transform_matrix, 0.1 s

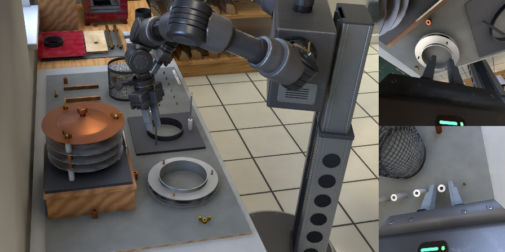R 605 -311 43, 47 18 -86, 36 -93 0, 29. L 471 317 189, -23 10 -97, -40 -92 0, 27. Base. Camera 215 1630 1019, 9 -84 -53, -99 -13 3
right matrix: 0.808 0.356 0.470 0.605 0.310 -0.934 0.176 -0.311 0.502 0.003 -0.865 0.043; gripper: 0.029
left matrix: 0.891 -0.395 -0.225 0.471 -0.382 -0.919 0.100 0.317 -0.246 -0.003 -0.969 0.189; gripper: 0.027
base: 0.000 0.000 0.000

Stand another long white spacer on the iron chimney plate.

right matrix: 0.808 0.355 0.471 0.605 0.309 -0.935 0.176 -0.311 0.503 0.003 -0.865 0.049; gripper: 0.001
left matrix: 0.775 -0.613 -0.154 0.465 -0.601 -0.790 0.121 0.326 -0.195 -0.001 -0.981 0.170; gripper: 0.022
